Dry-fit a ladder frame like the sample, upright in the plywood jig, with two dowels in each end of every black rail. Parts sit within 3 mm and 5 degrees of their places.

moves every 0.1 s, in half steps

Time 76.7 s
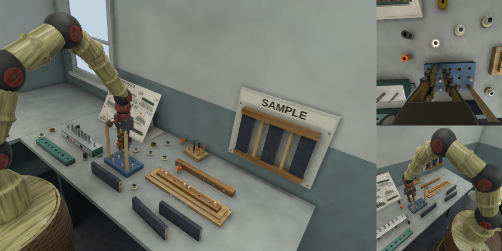C529 R431686517500600500579500439018e403538452

Re507498512
hold
R502496496
hold
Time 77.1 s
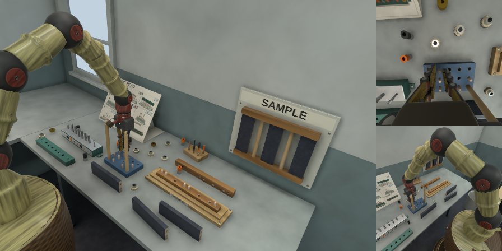C529 R431687517500600500579500439018e403538453

hold
hold
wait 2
R501512498
R501526498
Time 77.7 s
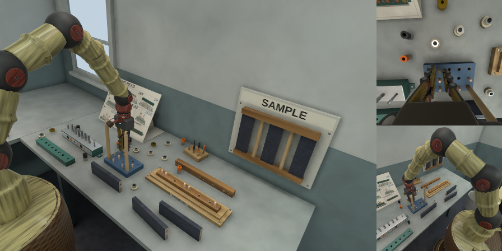C529 R432687517500600500579500439018e403538453

R500530496
R500520496
R500508496
hold
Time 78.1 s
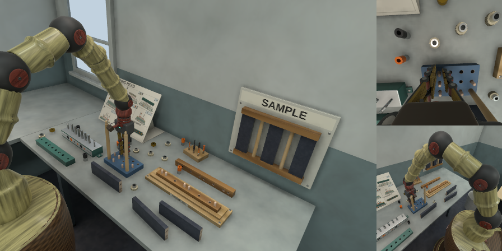C529 R432693516500600500579500439018e404541455

hold
R501496498500500500489
hold
hold
